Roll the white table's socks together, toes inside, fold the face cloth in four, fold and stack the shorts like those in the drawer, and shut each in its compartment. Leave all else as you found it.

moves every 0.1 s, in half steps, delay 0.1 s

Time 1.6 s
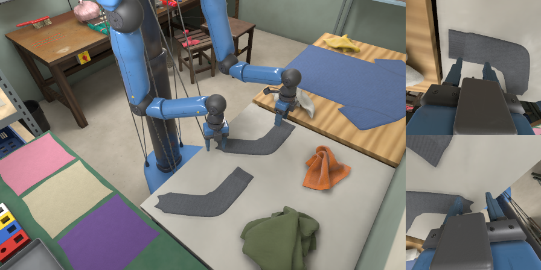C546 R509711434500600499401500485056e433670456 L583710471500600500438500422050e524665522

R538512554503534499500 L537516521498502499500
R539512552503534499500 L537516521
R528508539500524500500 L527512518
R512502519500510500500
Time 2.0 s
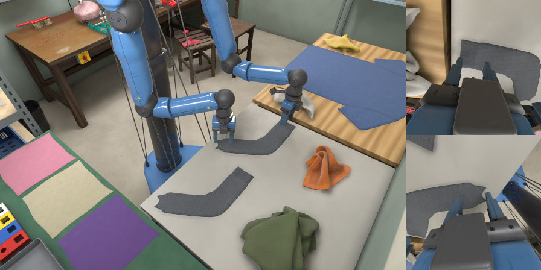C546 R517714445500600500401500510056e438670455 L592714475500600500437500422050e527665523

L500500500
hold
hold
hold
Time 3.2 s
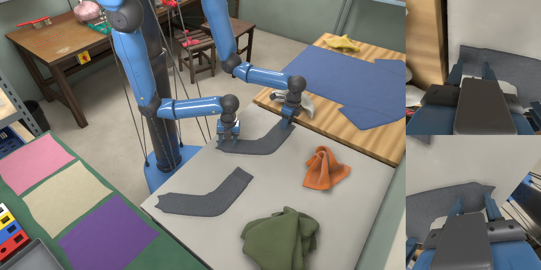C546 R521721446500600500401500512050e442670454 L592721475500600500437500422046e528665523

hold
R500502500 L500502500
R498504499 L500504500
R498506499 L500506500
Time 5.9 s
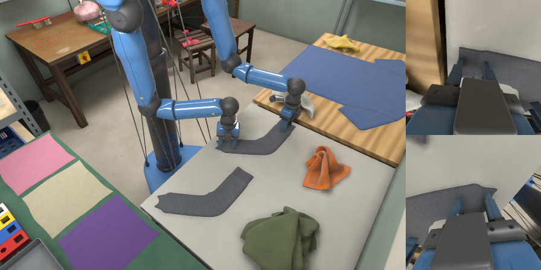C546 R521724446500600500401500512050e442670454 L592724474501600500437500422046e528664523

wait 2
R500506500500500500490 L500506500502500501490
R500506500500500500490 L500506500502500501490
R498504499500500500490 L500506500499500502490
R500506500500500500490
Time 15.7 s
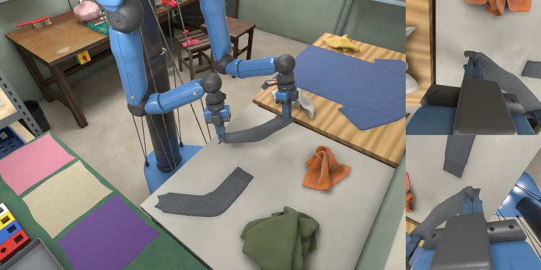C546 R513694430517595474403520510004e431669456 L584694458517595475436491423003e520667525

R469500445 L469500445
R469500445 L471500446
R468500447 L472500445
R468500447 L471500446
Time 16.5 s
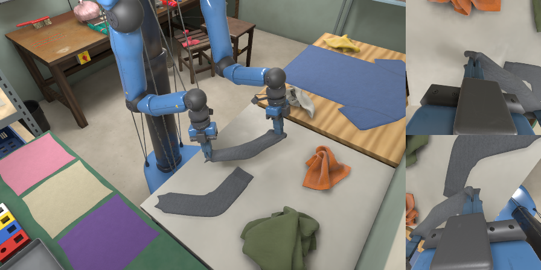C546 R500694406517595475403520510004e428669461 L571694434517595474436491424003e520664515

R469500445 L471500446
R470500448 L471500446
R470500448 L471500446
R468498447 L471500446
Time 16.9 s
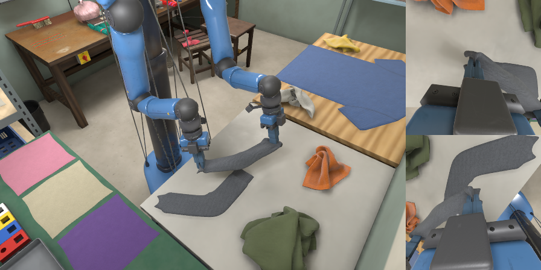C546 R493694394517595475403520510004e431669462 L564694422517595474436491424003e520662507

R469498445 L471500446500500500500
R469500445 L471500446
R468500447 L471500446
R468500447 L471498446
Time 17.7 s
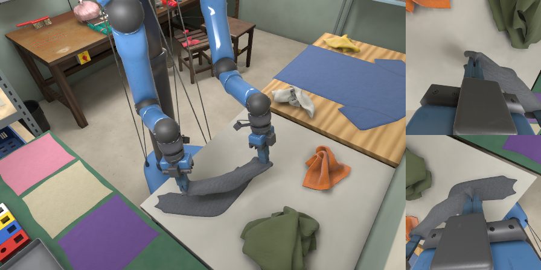C546 R479694370517595475403520510004e439670453 L550694398517595474436491424003e519653490

R468498447 L471500446
R468498447 L471500446
R468500447 L471500446
R470502451 L473502450
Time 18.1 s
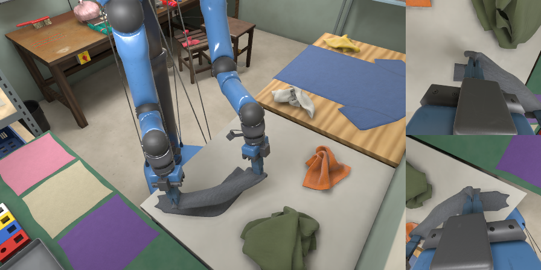C546 R472694358517595475403520510004e441669445 L544694386517595474436491424003e517646481

R483518470 L483518470
R494532490 L495532493
R499524502 L501524503
L502508504
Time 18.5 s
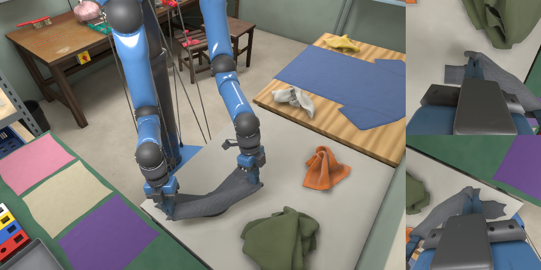C546 R469699352517595475403520510004e442669441 L540698381517595474436491424003e516640475

L502502504
hold
hold
hold
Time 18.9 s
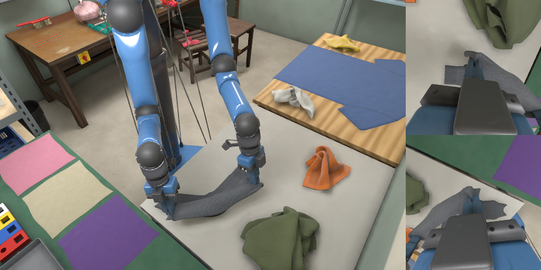C546 R469699353517595474403520510004e442669442 L541698381517595474436490424003e516640475

hold
hold
hold
hold
hold
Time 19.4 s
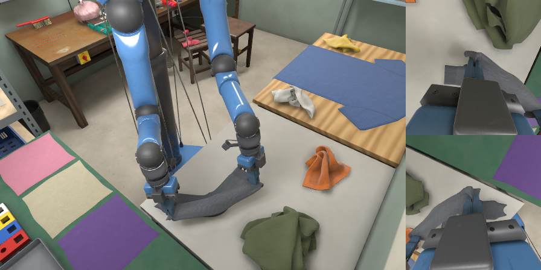C546 R469699353517595474403520510004e442669442 L541698381517595474436490424003e516640475

R496504511 L498506512502500501500
R493508521502500501500 L493512524503500502500
R490508526503500502500 L492512530
R490508526 L490510529504500500500
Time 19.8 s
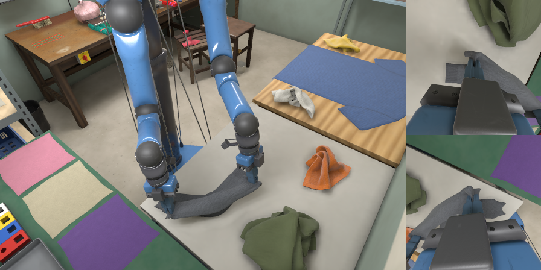C546 R468700355517595475402520510004e441669444 L539700384516595475436491424003e515642477

R491508527502500504500 L490512529506500501500
R491510527 L491512527
R491510525503500502500 L491514527503498502500
R491510525 L490514529505498503500
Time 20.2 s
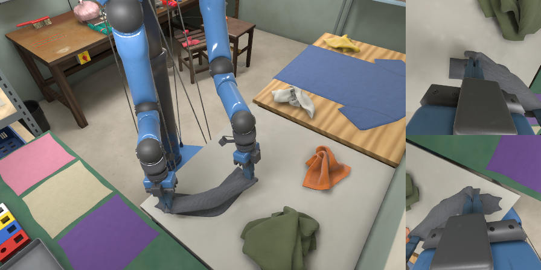C546 R466703361515596477402517510004e440669448 L537702389515596477436492423003e514646481

R491510525503500502500 L491512527503500502500
R491510525 L491512527503500502500
R494512519502500504500 L493514521505500503500
R496516511504500505500 L497518514507500504500
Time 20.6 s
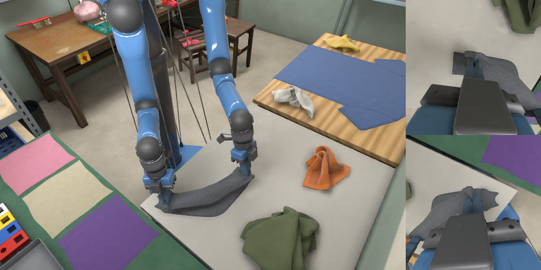C546 R464705366513597480402516511004e439670453 L535705395513597480437492423003e513650485

R496520507507500504500 L499522511507500504500
R496520507505502503500 L498522508505500503500
R496520507505502503500 L497522510505500503500
R497520510507500504500 L499520511507500504500
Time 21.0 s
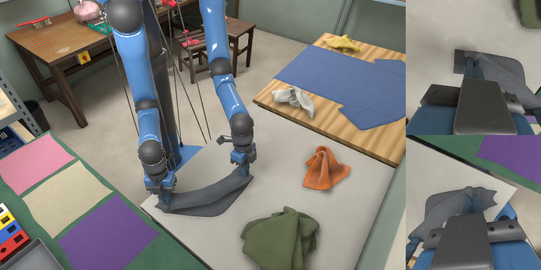C546 R463709368510598484401512512004e439670453 L534710397510598484437494423003e514650485

R497518510507500504500 L499520511507500504500
R495518509504500505500 L499520511507500504500
R495520509504500505500 L498518508507500504500
R496520507507500504500 L498520508507500504500
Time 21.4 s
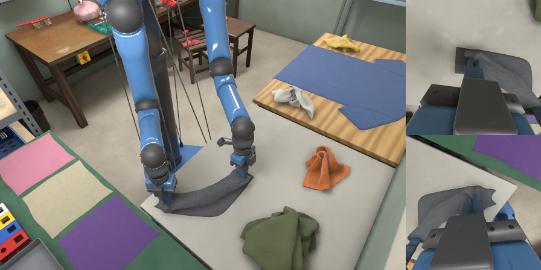C546 R463714370507599489401509512004e439670453 L533714399507599489437496423003e514649484

R496522507509500505500 L500524509509500505500
R497526505509500508500 L500528509510500506500
R497528505511500509500 L498528508512498507500
R497526505512500507500 L499526506510498506500
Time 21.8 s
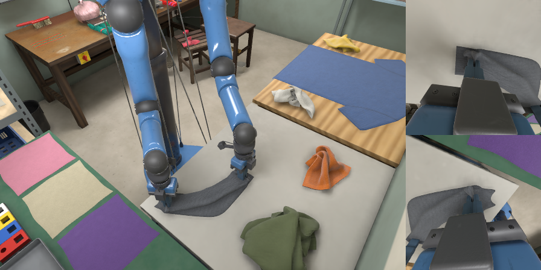C546 R462720372503600495401503513004e439670451 L533720401502600496437498423003e516646480

R498516503507500504500 L501514503507500504500
L501504503
hold
hold
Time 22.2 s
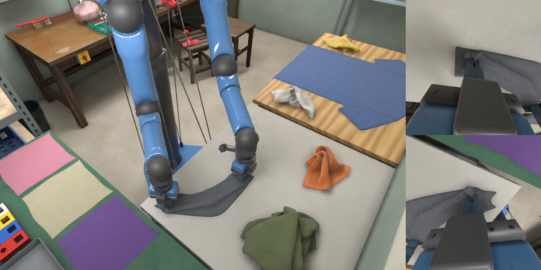C546 R462723372500600500401500513004e440669449 L533723401500600500437500422003e517641476

hold
R500502500500500500540 L500502500501500498540
R500502500500500500540 L499504497501500498540
R500502500499500502540 L499504497500500500540
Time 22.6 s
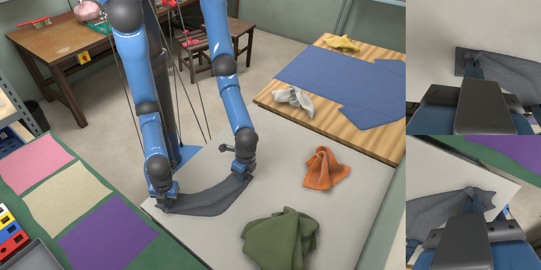C546 R462723372501600500401501513004e440670449 L533723401500600500437500422003e517641476

R503502499499500502540 L499504497500500500539
R502502501500500500540
R500500500500500500529
hold
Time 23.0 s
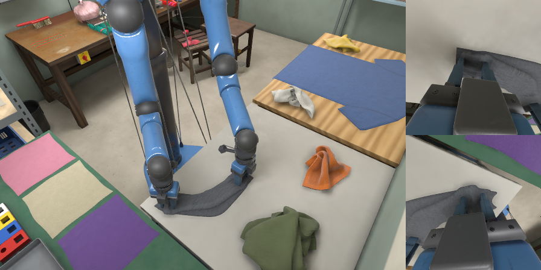C546 R462723372500600500401500513040e440670449 L533723400500600500437500422043e517640475

hold
hold
hold
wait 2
R500476500 L499474502
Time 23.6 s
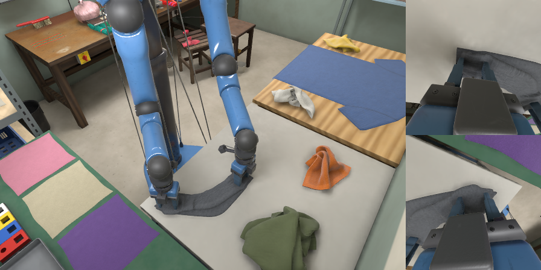C546 R462723372500600500401500513048e440670449 L532723400500600500437500422044e517640475

R502454501 L501452505
R503462502 L514456528495498504500
R503482502 L525468553491498508500
R506492501 L531472566488498509500
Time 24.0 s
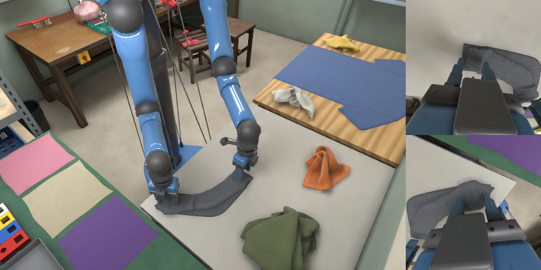C546 R463716372500600499401500513048e440669448 L535714406497600497438496422044e517650486

R506492501 L532470569488496509500
R506492501 L531472571488498509500
R504494500 L530474568488498509500
R502496501 L531482566486498513500
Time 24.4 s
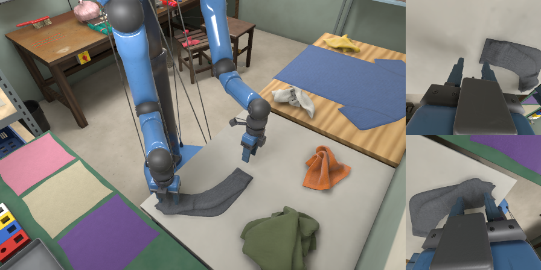C546 R464715373500600500401500513048e441669448 L541709420491599488440485422044e518658499

R502498501 L531492566482500515500
L533498567479500516500
R502498501 L533500567479500516500
L531498566479500516500
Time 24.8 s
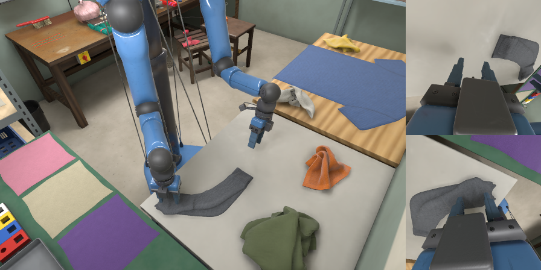C546 R464714373500600500401500513048e441669448 L548707434480594474443467425044e518665515

R502500501 L530498565480500514500
L531498566480500514500
L531496566479500516500
R502500501 L531496566479500516500
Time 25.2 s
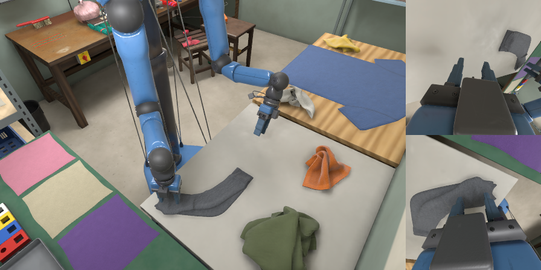C546 R465714373500600500401500513048e441669448 L555706449469586459448449432044e517668527

L531498566481500517500
R502498501 L531496566481500517500
L530496565480500514500
L520498541488500509500
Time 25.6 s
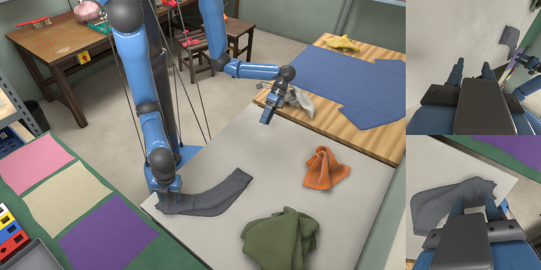C546 R465714373500600500401500513048e441669448 L562705464459574446455432441044e516669533

R500500500 L506500513
hold
hold
hold
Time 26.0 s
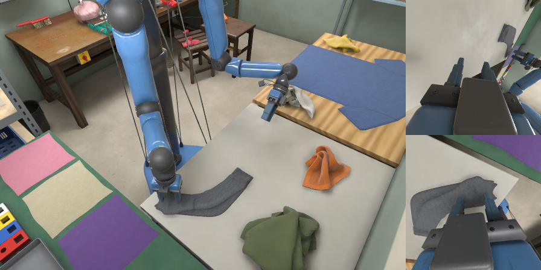C546 R465714373500600500401500513048e441669448 L564705468457571443457429444044e517669535

hold
R501498503
R502500504 L502500504 B500498500
R505500507 L505500507 B500496500
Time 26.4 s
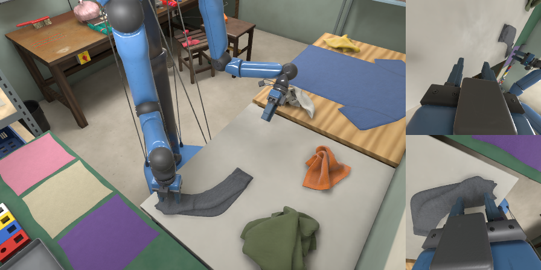C546 R465714373500600500401500513048e441669448 L564705468457571444457429444044e517669535

R507500508 L507498508 B500494500
R507500511 L507498511 B500492500
R510500515 L510500515 B500490500
R513500517 L513500517 B500489500
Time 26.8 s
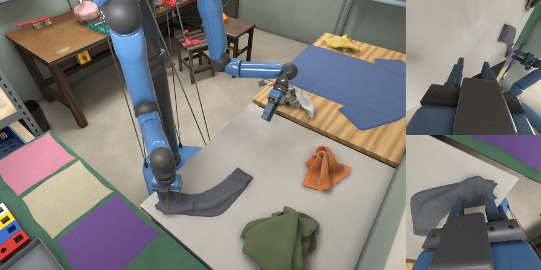C546 R465714373500600499401500513048e439670448 L564705468457571444457429444044e516668533

R516500521 L516500521 B500488500
R517500523 L518500522 B500487500
R517500523 L518498522 B500485500
R517500523 L517498523 B500485500
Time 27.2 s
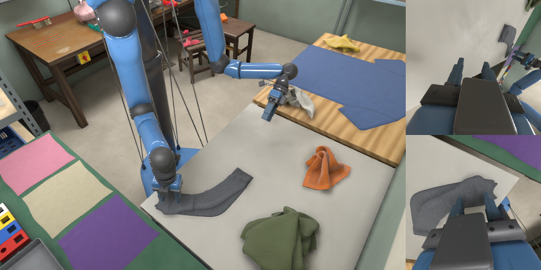C546 R465714374500600499401500513048e435670446 L565705468457571444457429444044e515668529

R518500522 L517500523 B500485500
R518500524 L518500524 B500485500
R519500527 L517500526 B500484500
R518500524 L517500523 B500485500
